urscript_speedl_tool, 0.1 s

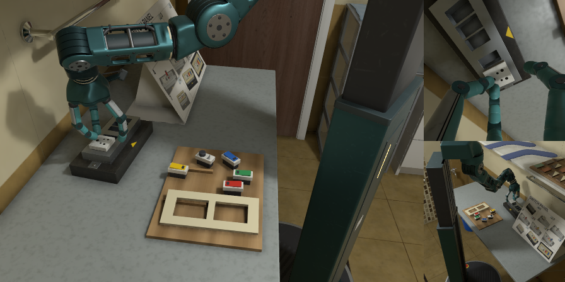R -262 476 681, 0 100 0, 28 0 -96, 36, tips 0 -9 152, 53 30 153, -8 4 153. Base. Camera 572, 1 59 81, 100 -2 0

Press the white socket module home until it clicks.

speedl(in_tool([0.028, 0.015, 0.024, 0.00, 0.00, 0.00]), a=5)
rq_move(195)
set_thumb([0.000, 0.000, 0.000])
set_index([0.000, 0.000, 0.000])
set_middle([0.000, 0.000, 0.000])
set_base([0.000, 0.000, 0.00])
